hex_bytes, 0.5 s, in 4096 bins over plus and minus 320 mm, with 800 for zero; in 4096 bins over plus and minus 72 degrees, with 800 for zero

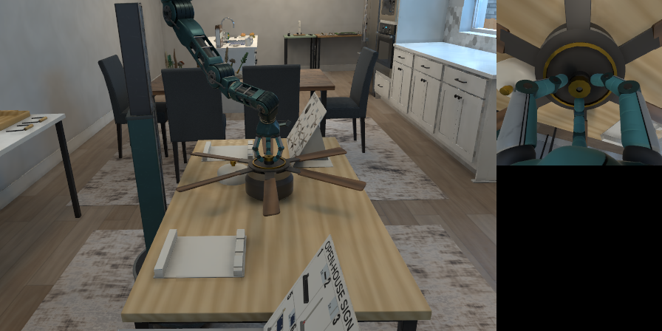R 60 566 1502, 0 100 0, -5 0 -100, 43, tips 0 -30 152, 26 15 153, -26 15 153. Base. Camera 723, -1 37 93, 100 3 0

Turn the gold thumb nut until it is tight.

808803802800800815E2C80082D7FA7D37E57F78347E47F4800800800
